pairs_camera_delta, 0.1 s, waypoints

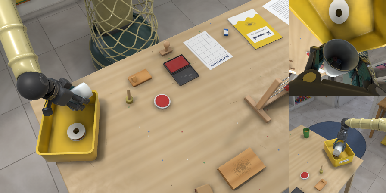R -253 5 988, 31 17 94, -73 -59 35, 67. Camera 1743, 0 -52 -86

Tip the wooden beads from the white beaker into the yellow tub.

position x=+0 y=+9 z=+17 rotation rx=+9.4 ry=+8.2 rz=-4.5 grip=-8
